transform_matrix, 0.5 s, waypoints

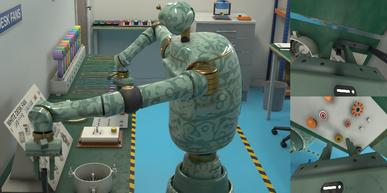R 318 -403 49, 0 0 -100, 58 -81 0, 44. L 682 408 85, 3 18 -98, 99 -16 0, 36. Base. Camera 577 1683 807, -17 -93 -33, -98 17 1
right matrix: 0.812 0.583 -0.003 0.318 0.583 -0.812 0.003 -0.403 -0.001 -0.004 -1.000 0.049; gripper: 0.044
left matrix: 0.158 0.987 0.028 0.682 0.971 -0.160 0.176 0.408 0.178 -0.001 -0.984 0.085; gripper: 0.036
base: 0.000 0.000 0.000

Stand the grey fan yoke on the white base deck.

right matrix: 0.812 0.583 -0.004 0.318 0.583 -0.812 0.003 -0.403 -0.001 -0.004 -1.000 0.049
left matrix: 0.157 0.987 0.029 0.683 0.971 -0.160 0.176 0.408 0.178 0.000 -0.984 0.085; gripper: 0.000
